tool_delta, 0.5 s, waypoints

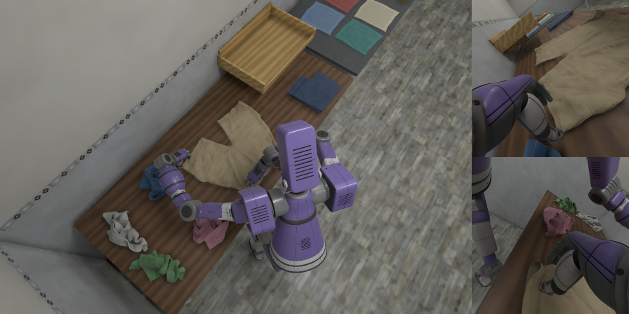R 137 1492 516, 0 100 0, -75 0 -66, 46, tips 15 16 125, 21 78 126, 4 77 125, -12 78 122. L -268 1507 637, 1 100 1, -56 1 -83, 60, tips 15 -9 124, 21 -84 125, 4 -84 125, -13 -85 122. Base. Camera 1583, 2 91 41, 100 -2 0

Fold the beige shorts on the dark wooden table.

R503508503500500498498t500502500i500499500m500499500r500499500 L500501498499500498499t500500500i500501500m500500500r500501500 B500500500
